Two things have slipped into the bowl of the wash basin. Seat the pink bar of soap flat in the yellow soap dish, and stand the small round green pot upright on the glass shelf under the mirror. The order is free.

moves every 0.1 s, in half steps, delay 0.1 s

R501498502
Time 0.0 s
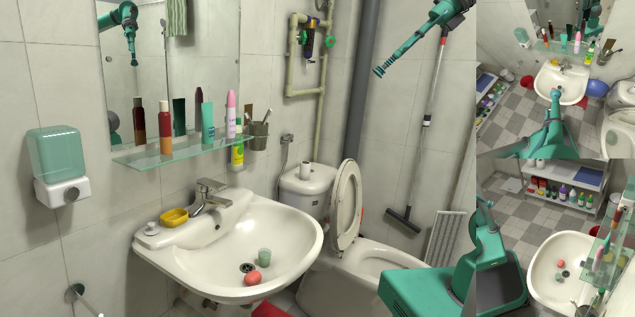C518 R587503443435575510517502598040e661489353

R495506504502500499500
R485516505506498498500
R473526507509496497500
R461536509513496496500
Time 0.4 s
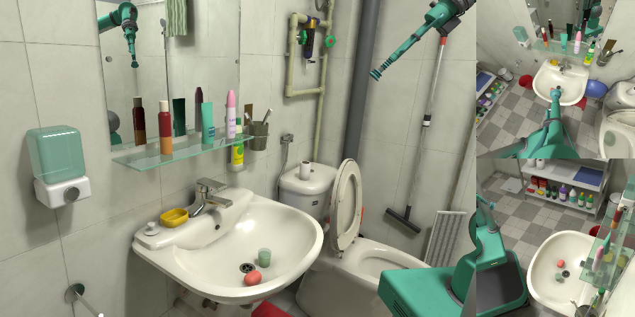C518 R584506444436576512516498599040e663489354

R453548511515496495500
R449554513517496494500
R443560513519494494500
R441564511519492494500
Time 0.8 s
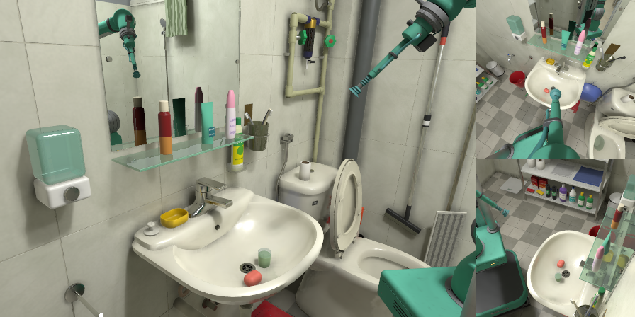C518 R572519446440577520511484598040e675490361

R439570512519492494500
R438578510522490495500
R437584506522488495500
R441586505517488494500
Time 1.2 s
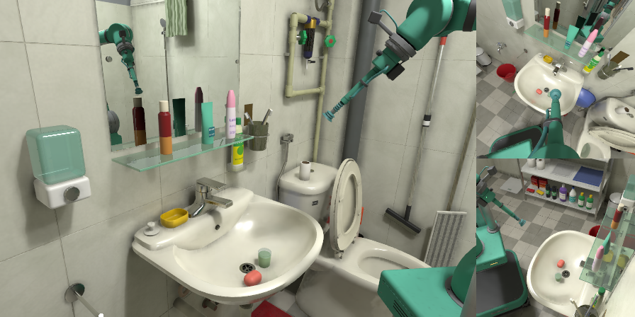C518 R558536448442577527503469595040e679488371

R442588502515488495500
R446590501515486495500
R451592497513484496500
R454594494511484496500
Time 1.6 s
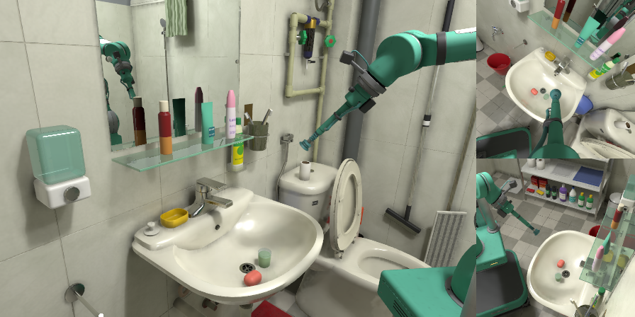C518 R545557448443577529491459591040e672486380

R457594491511484496500
R461596490509484497500
R462598487507482496500
R462598487508482493500
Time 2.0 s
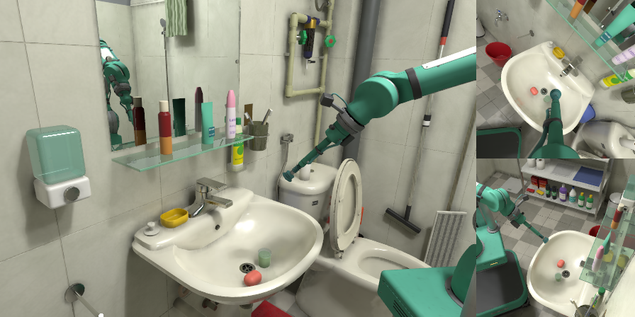C518 R537575446443577528480453586040e665484386

R465598489509484489500
R466598488508484485500
R468598487507484483500
R470598487506484479500
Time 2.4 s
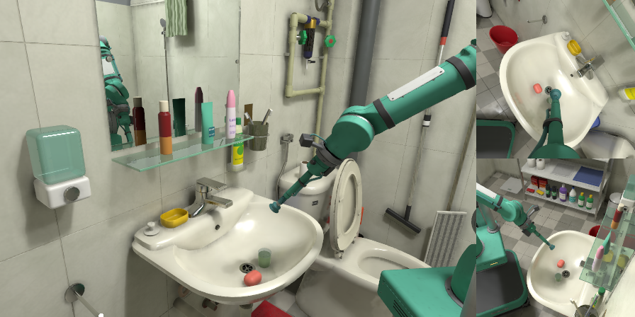C518 R529598444448581526464451580040e648485394

R472600486504486475500
R472600486506486473500
R475596487505484471500
R477592489503486472500
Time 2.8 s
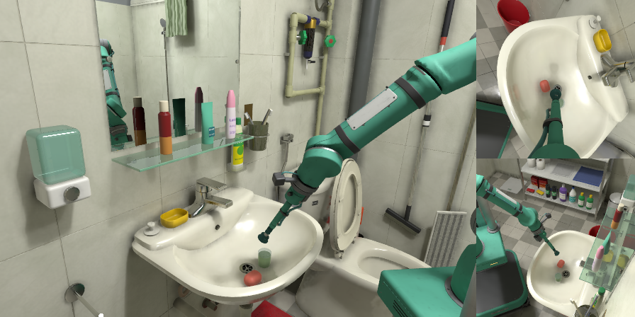C518 R522620441462589524446457573040e625489400

R482576489503488476500
R489554493500492481500
R497528497501496489500
R499508498
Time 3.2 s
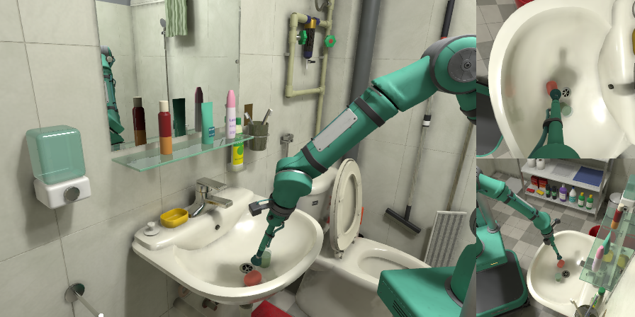C518 R518636439478595523434468567040e604498404

hold
hold
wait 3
R503496501
hold
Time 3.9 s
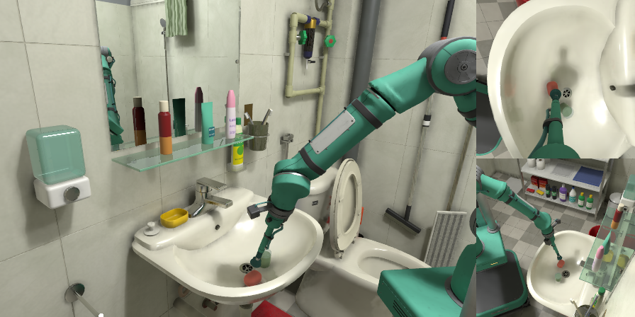C518 R518636438477595524434467567040e604498404

R503496501
hold
hold
R499520503497502499500
R496542506495504497500
